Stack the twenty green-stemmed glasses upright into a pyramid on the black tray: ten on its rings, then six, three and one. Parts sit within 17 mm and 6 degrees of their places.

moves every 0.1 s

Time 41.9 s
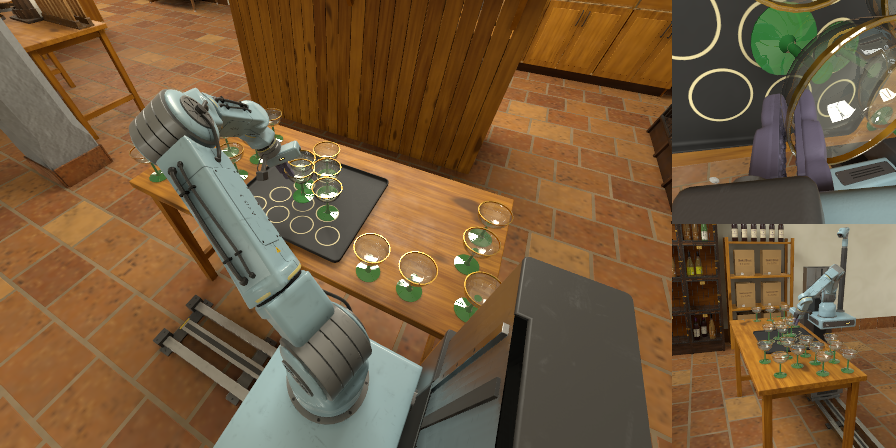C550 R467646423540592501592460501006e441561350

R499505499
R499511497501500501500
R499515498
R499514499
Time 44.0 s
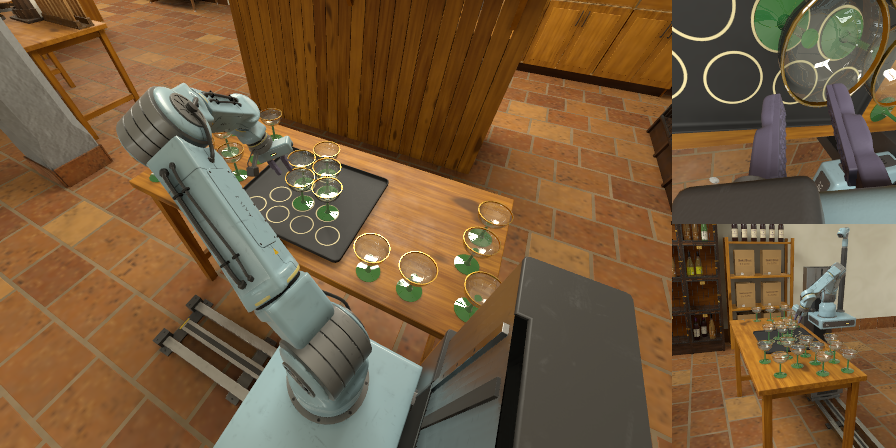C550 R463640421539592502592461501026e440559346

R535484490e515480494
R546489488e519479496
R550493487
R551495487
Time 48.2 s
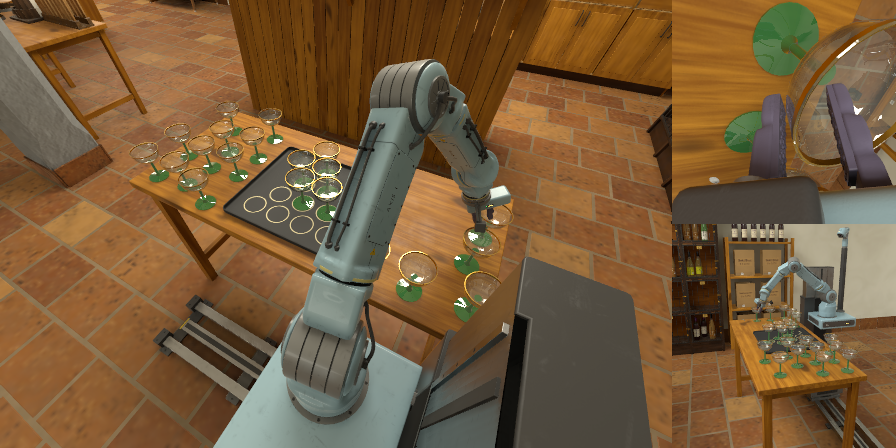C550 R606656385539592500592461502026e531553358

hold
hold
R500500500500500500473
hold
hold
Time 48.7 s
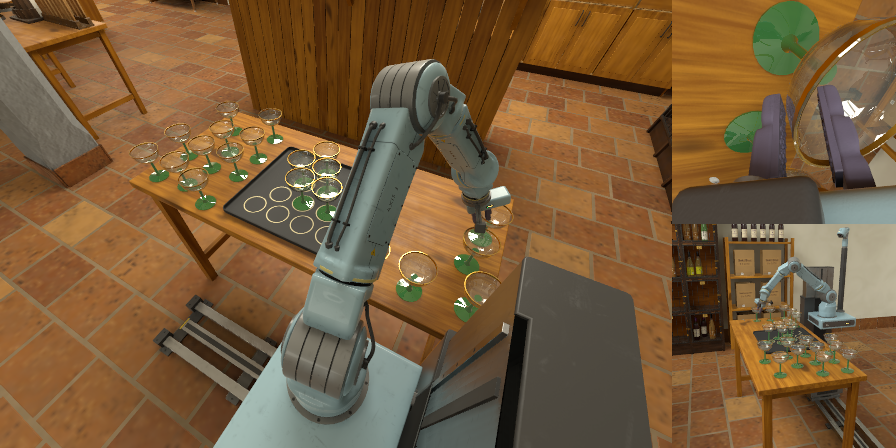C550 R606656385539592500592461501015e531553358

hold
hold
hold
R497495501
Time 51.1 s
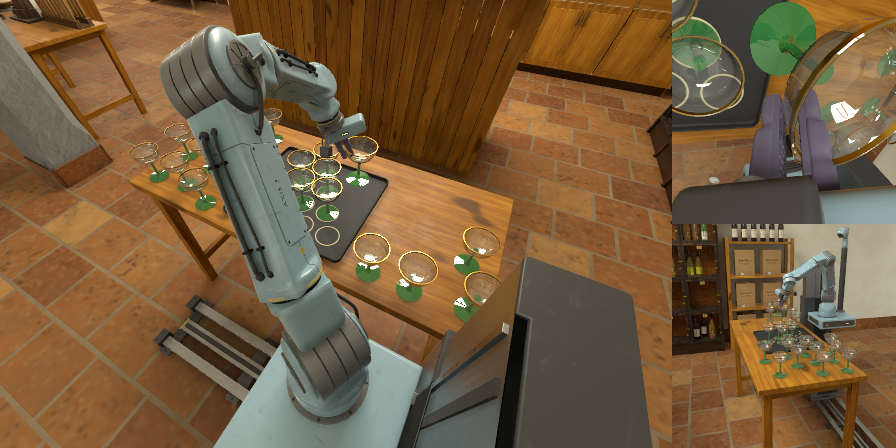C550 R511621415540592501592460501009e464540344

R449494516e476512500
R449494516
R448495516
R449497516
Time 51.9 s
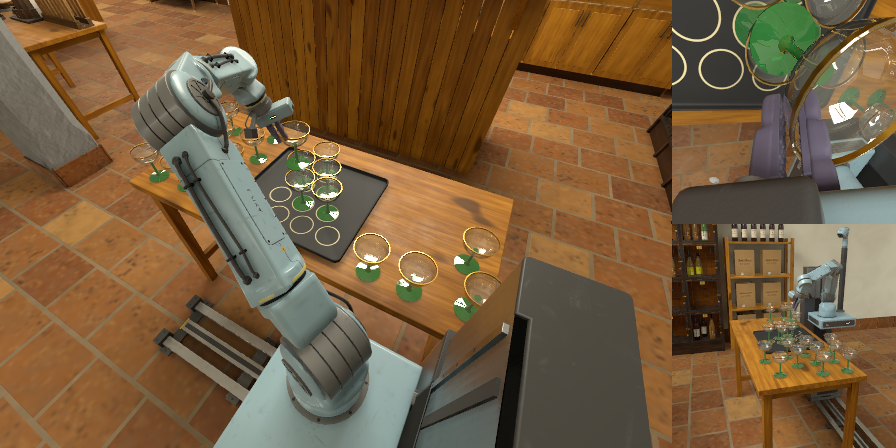C550 R462618430540592501591460502009e446555349

R452507515
R461516512
R476525508
R489536504
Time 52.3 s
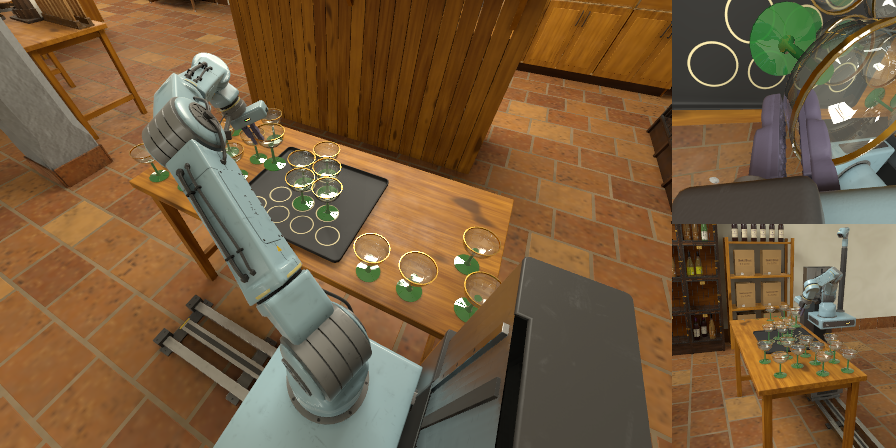C550 R445625435540592501592460502009e441567355

R499546500e489518503
R504545498e489516501
R504538499
R503525499
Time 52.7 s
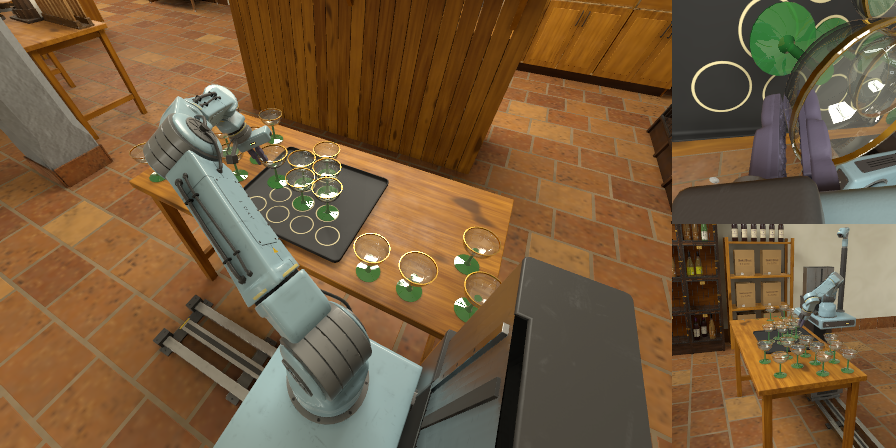C550 R446644435540592501592460502009e437575356

R501510500
hold
hold
hold
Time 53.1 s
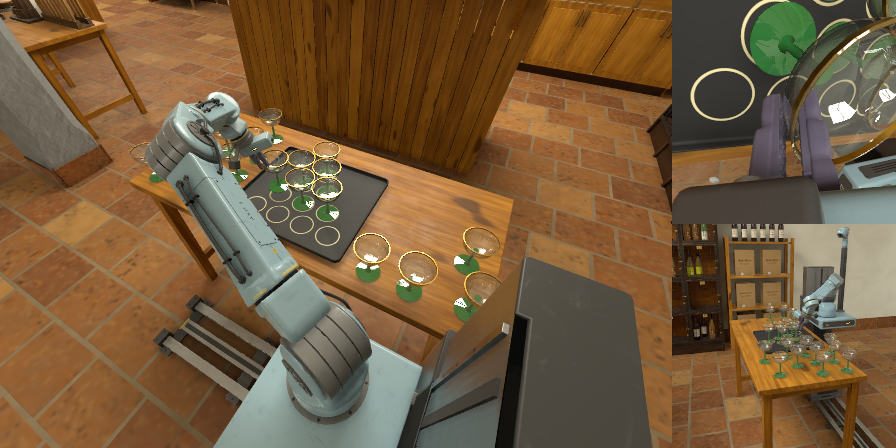C550 R446647435540592501592460502009e437576356

R500505499
R499512498500500499500
R499516498
R499515498
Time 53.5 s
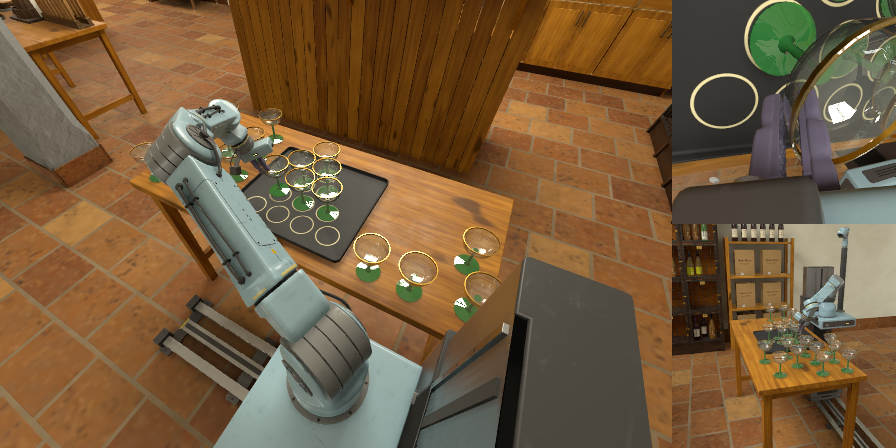C550 R446652434541591501591459502009e436578357

R500512499
R500509500
R500504500
hold
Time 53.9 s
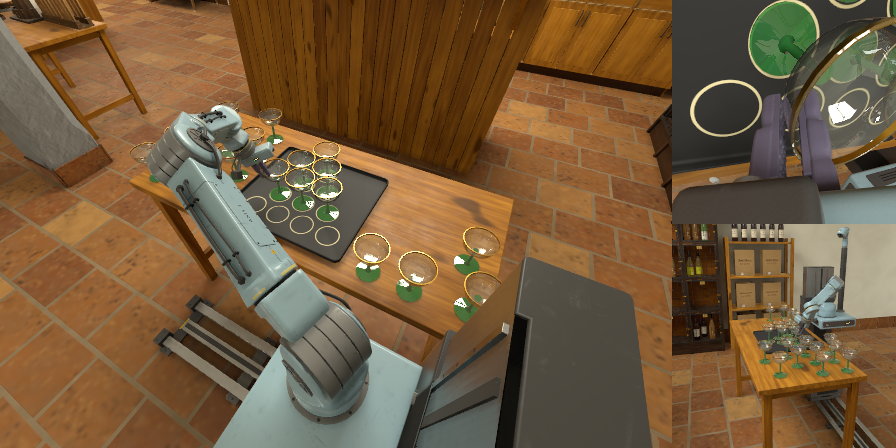C550 R446655434541591501591459502009e435580357

hold
hold
R500500500500500500518
hold
hold
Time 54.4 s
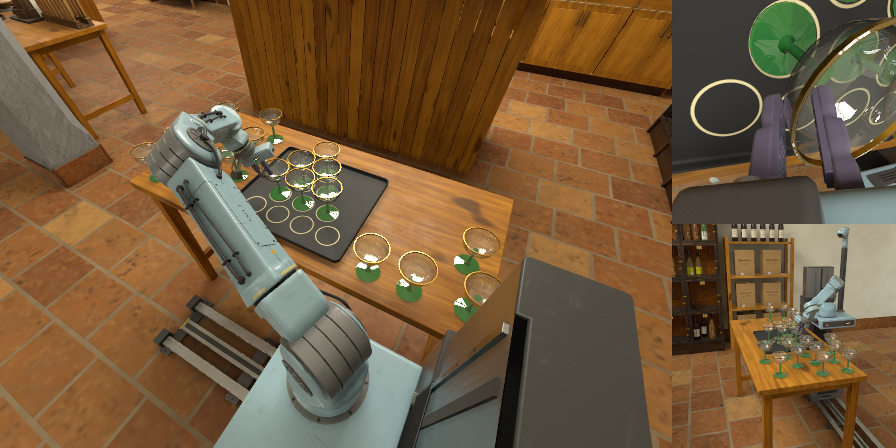C550 R446655434540591501591460502017e435580357

hold
hold
hold
R496494500
R489484500
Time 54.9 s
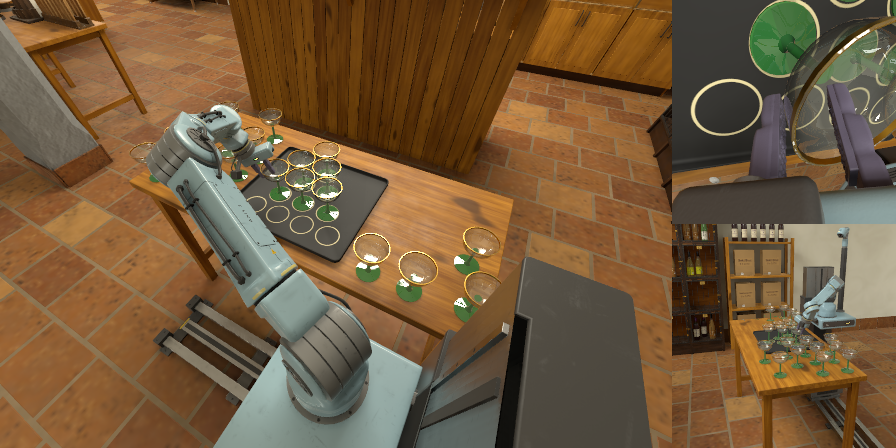C550 R445655434541591501591459502027e435579357

R485473499
R487467497500501500500
R499469491500503500500
R515476481500505500500
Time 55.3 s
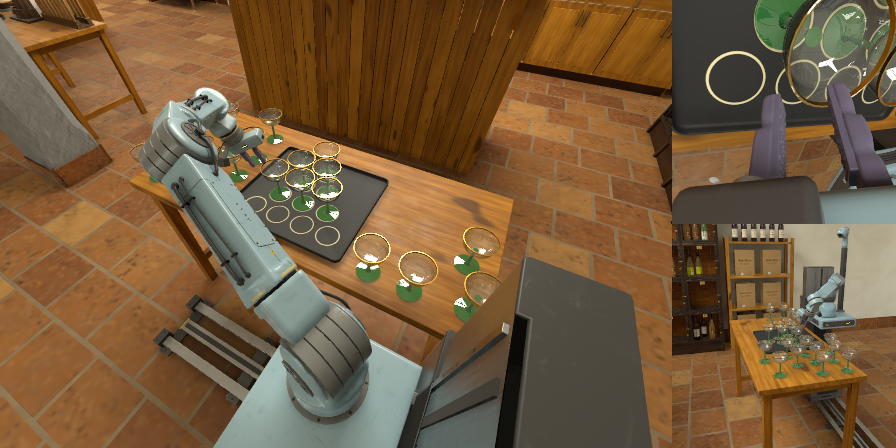C550 R441641432541591500591459500027e435574354

R529484472500507500500
R537489467500509500500
R541493465500511500500e505470478
R542495463499512501500e506474480
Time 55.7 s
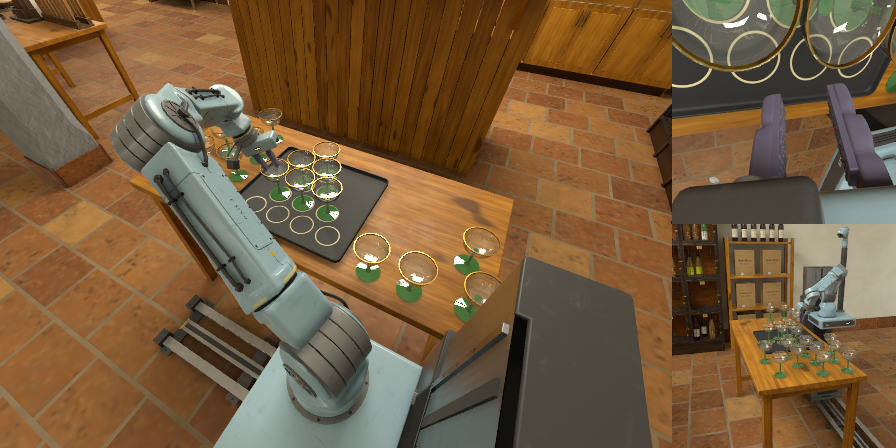C550 R453636421540592496591460490027e437559344

R542497464499512500500e508476483
R542498464500512500500e510478485
R542498464500512500500
R542499463500513500500
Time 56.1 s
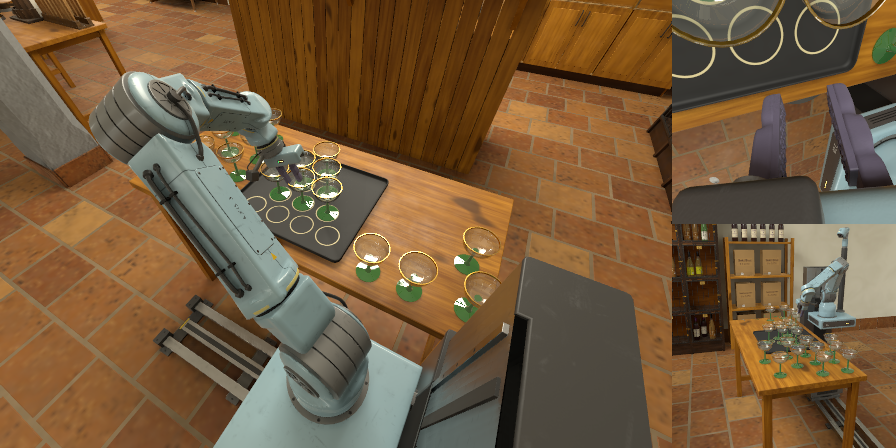C550 R474634403538592488588461472027e442549337

R542501463499513500500
R541503463499512500500
R540504464500512500500
R540504464500512500500
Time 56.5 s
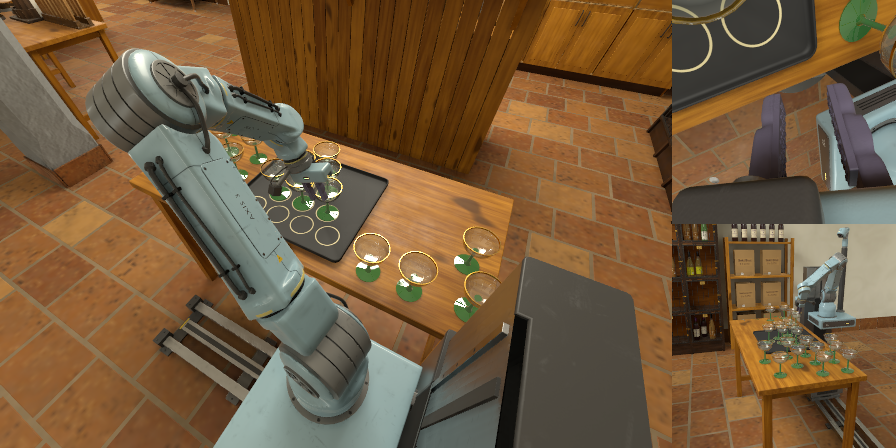C550 R492636386534592481581461456027e448542333

R541505463500511500500
R541507463500510500500
R536509468500508499500
R528512476499505499500e507501509
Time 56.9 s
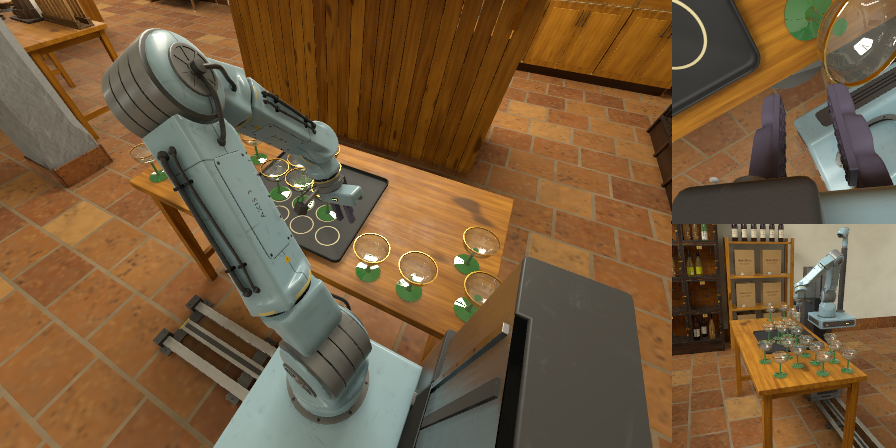C550 R509639371531592477573461444027e455538334

R517510484499503500500
R507505493
hold
hold
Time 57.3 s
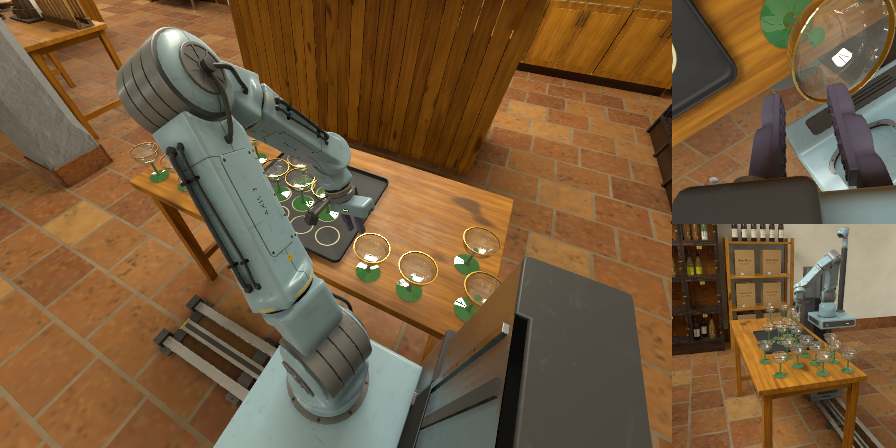C550 R514641367530592475572461442027e457538336

hold
hold
R502509498
R505519496
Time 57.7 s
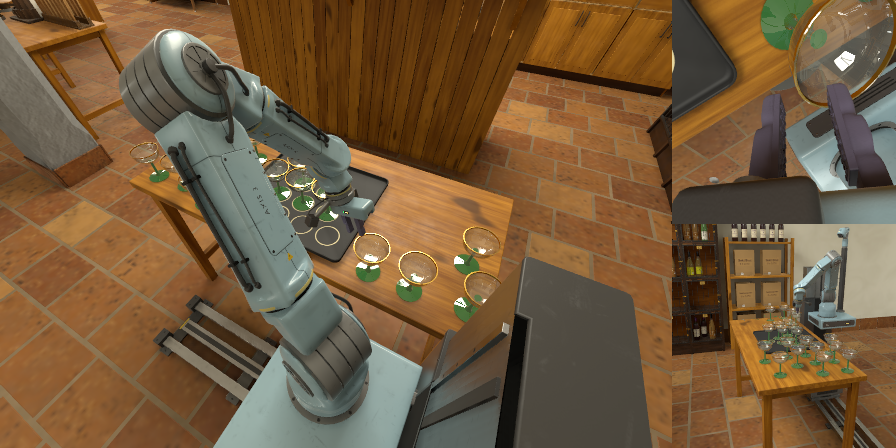C550 R514644366530592475572461442027e457539337

R508525495
R509526493
R509521493
R508515494
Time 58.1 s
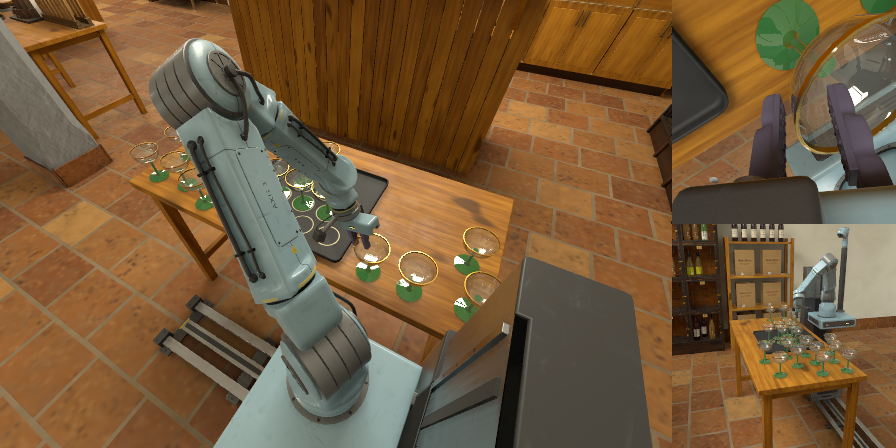C550 R518653363530592475572461442027e459544345

R504507496
hold
hold
hold
R500501500
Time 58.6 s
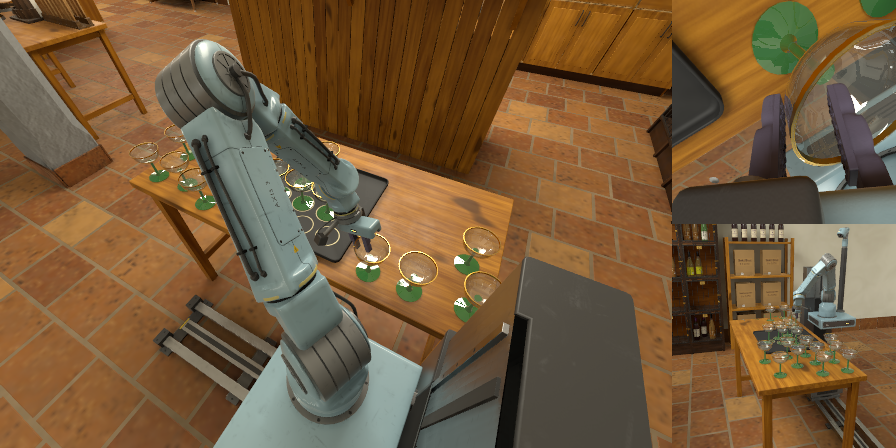C550 R519655362530592475572461442027e460544347

R499502500
hold
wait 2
R500500500500500500473
hold
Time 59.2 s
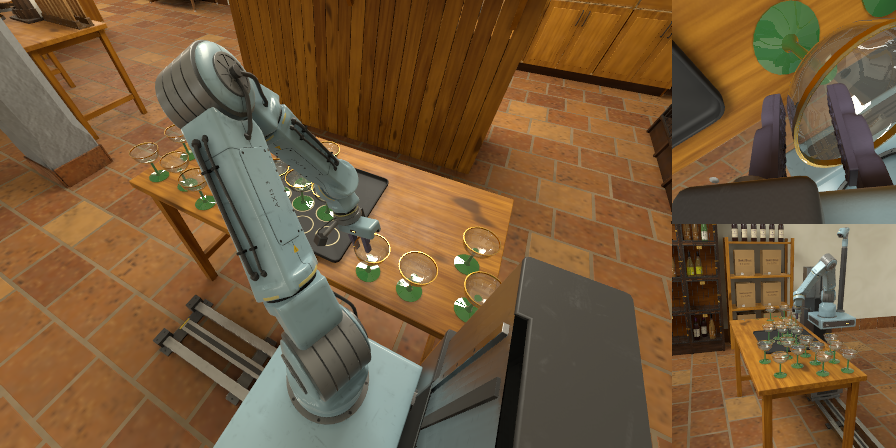C550 R519656362530592475572461442027e460545347

hold
hold
hold
hold
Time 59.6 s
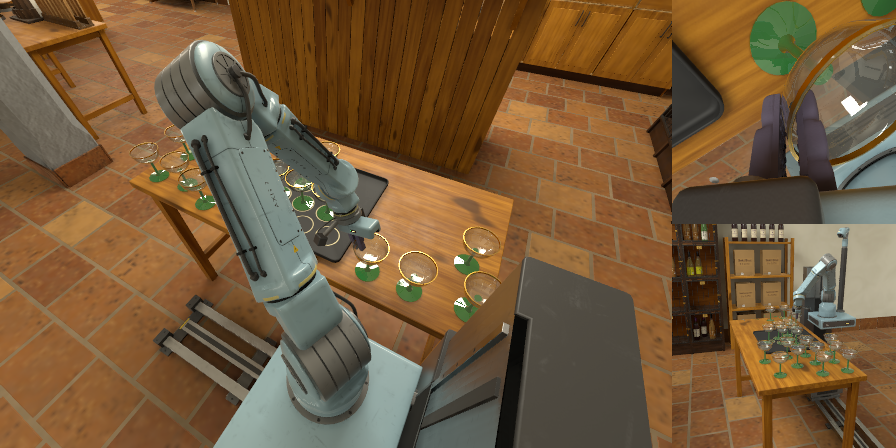C550 R519656362530592475572461442007e460545347

R498495502
R495484505501499500500
R487475512501497500500
R476472523500495500500
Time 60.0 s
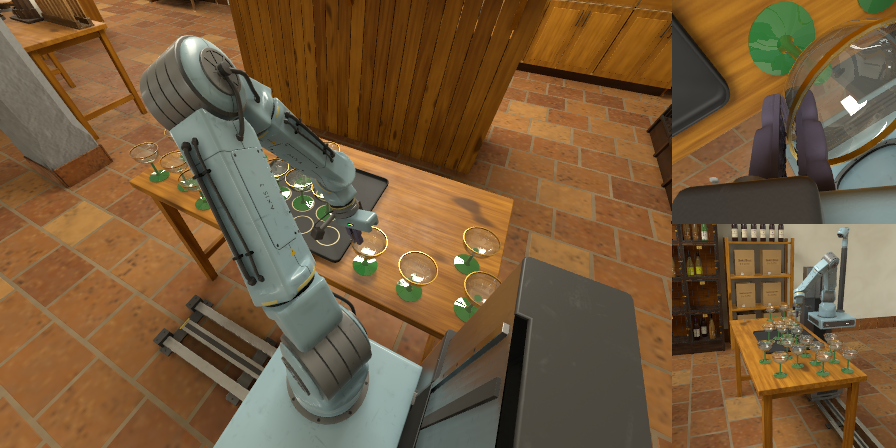C550 R516649365531592477573461444007e457542342

R468478531499494500500
R464487535499493499500
R462496536500493499500
R461501537500493500500
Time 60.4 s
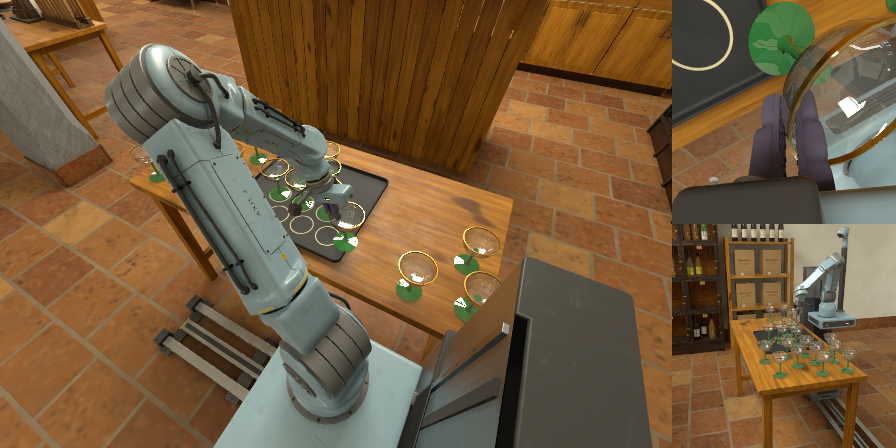C550 R501643380534592479578460451007e450543337

R467505532500494500500e482518508
R476510525
R485510516
R494505507
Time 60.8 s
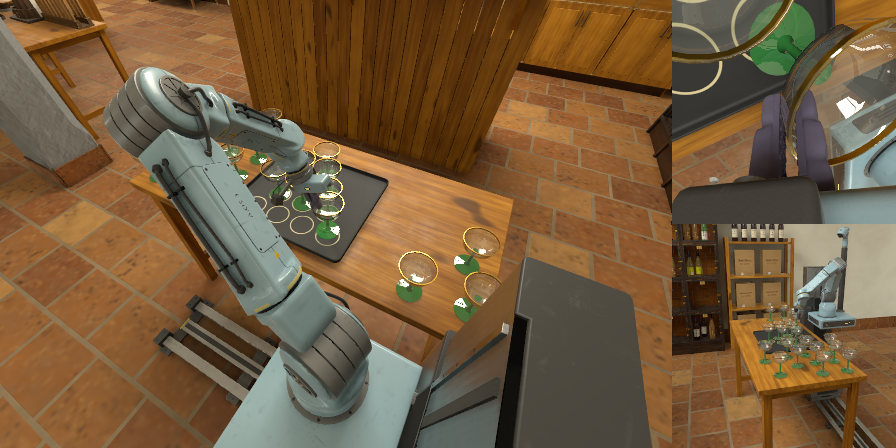C550 R490646390535592481580460456007e444551341

hold
hold
R502506499
R502511499
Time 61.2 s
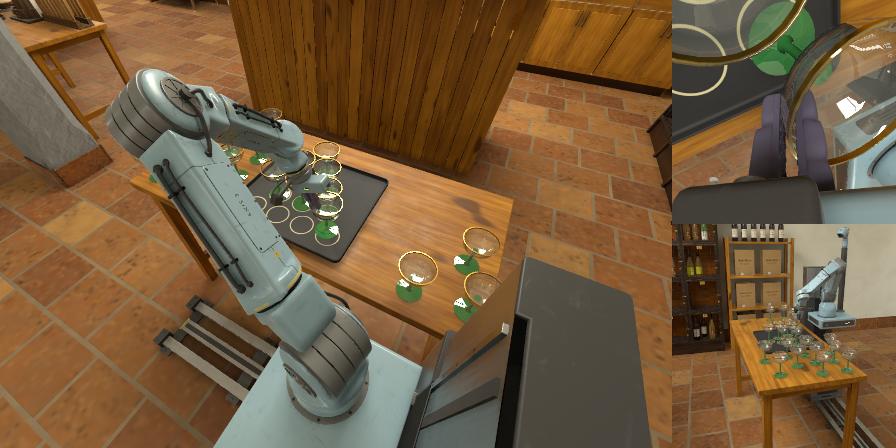C550 R489648391535592481580460456007e443551342

R502514499
R501514499
R500511500
R500507500
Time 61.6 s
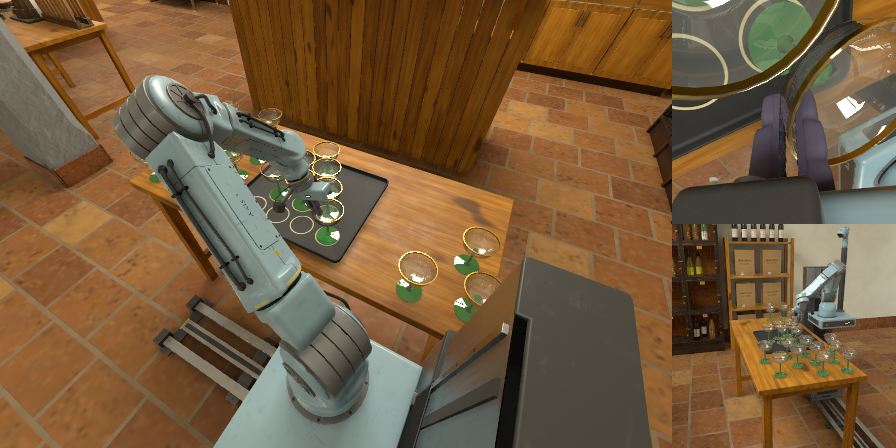C550 R490654391535592481580460456007e443554344

R500503500
R500501500
hold
hold
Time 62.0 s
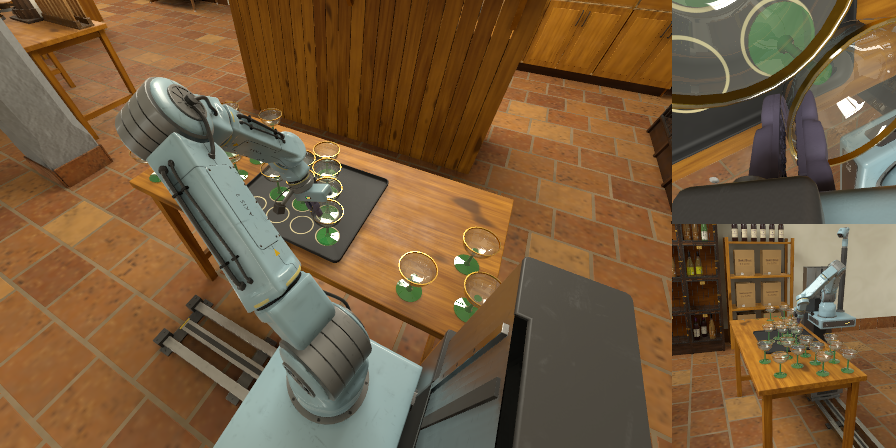C550 R490655391535592481580460456007e442555345

R500500500500500500520
hold
hold
hold
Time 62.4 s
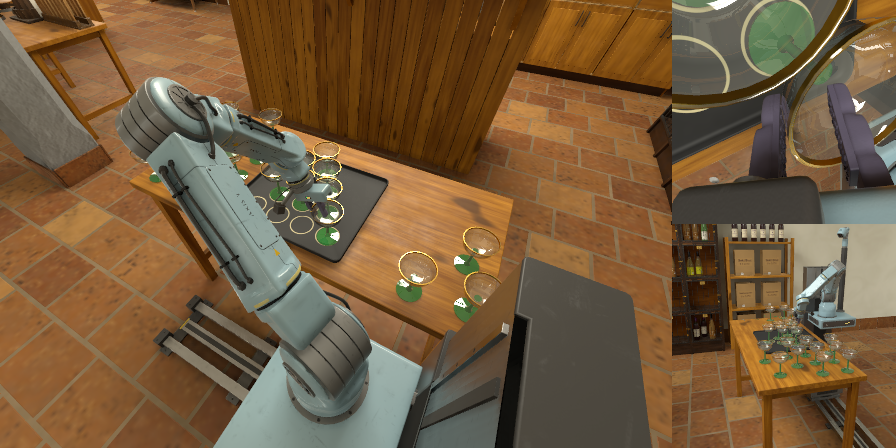C550 R490655391535592481580460456027e443555345

hold
hold
R497495502
R491485505
R487474506
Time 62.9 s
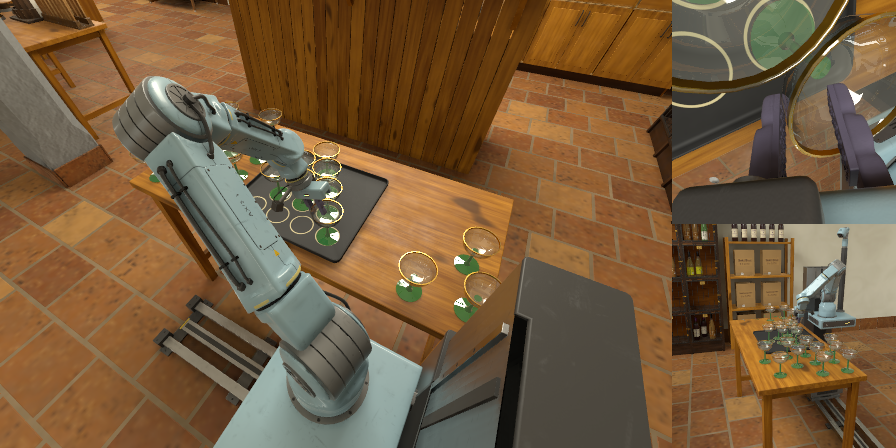C550 R488652392535592481580460456027e442554343

R488466506500501500500
R499467500500503500500
R516474490499505500500
R531482480499508500500
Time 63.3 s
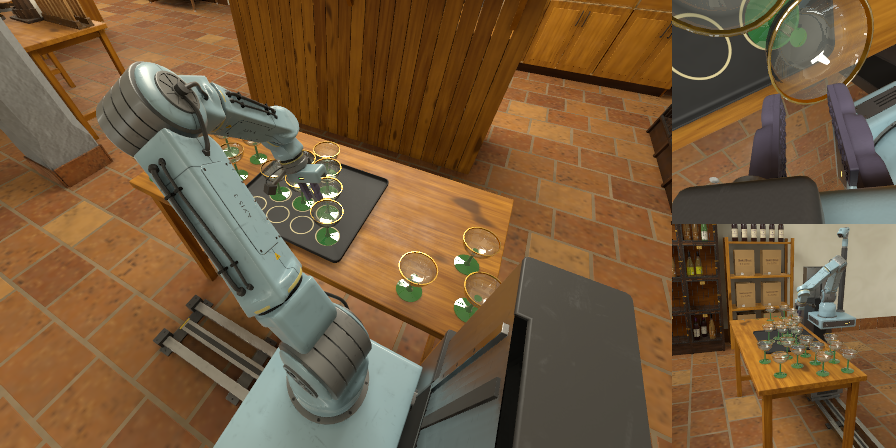C550 R488638391534592479578460452027e445547338

R539489475500510500500
R543494473500511500500
R544497472500511500500e518491502
R545499472500512500500e518493504
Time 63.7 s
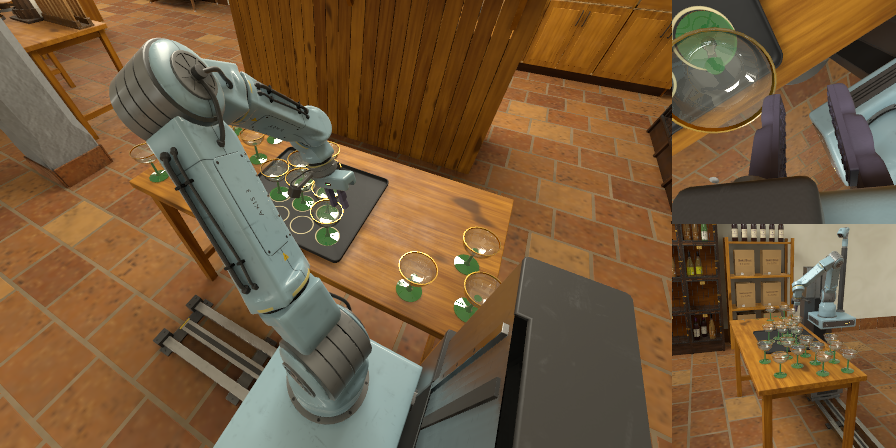C550 R506635380530592474570460440027e454541337

R544501472500512500500e520494508
R543503473500512500500e522495510
R544505472500512500500e524497512
R544506472500511500500e525499515
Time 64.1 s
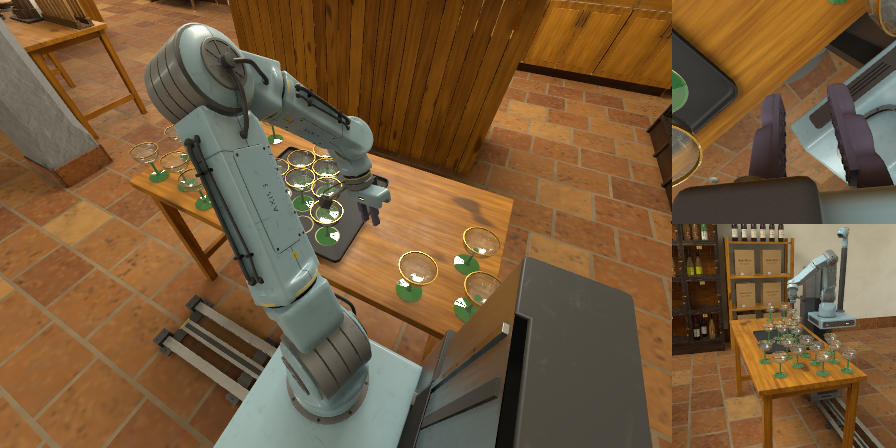C550 R523635369525592470559461430027e464538341

R544507472500510500500
R539509476500508500500
R529512482500506500500
R518511489500503499500
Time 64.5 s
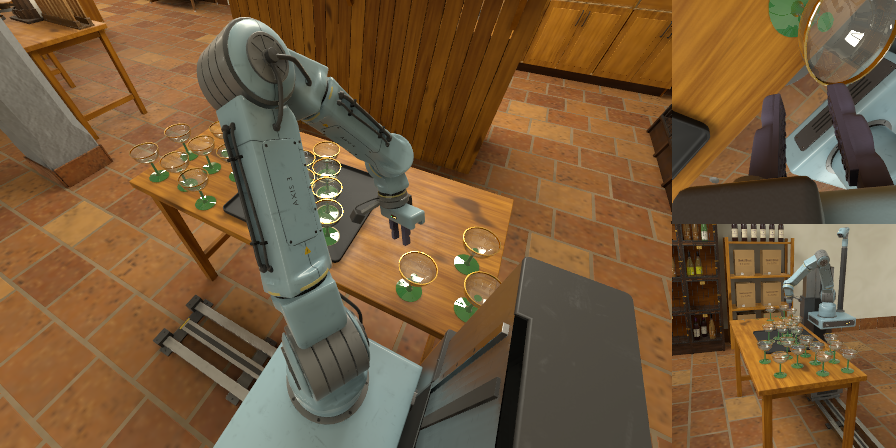C550 R542640357520592467548461422027e476539348

R507505495
hold
hold
R500500501
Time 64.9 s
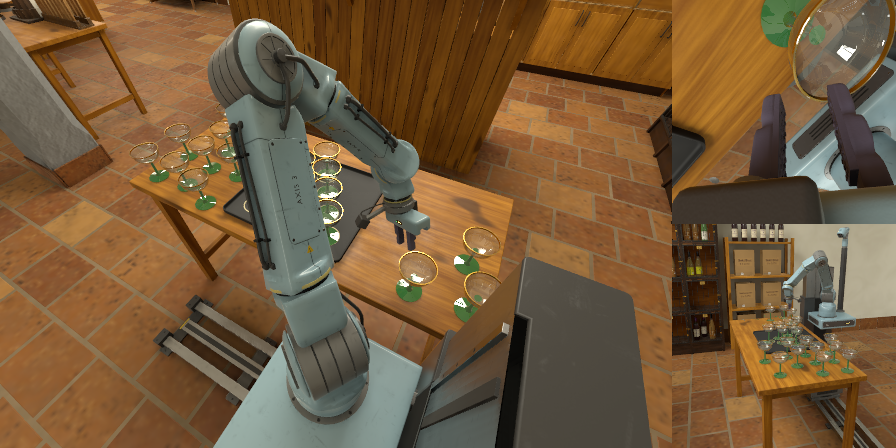C550 R544641355521592467548461421027e477540349

hold
hold
R500500501
hold
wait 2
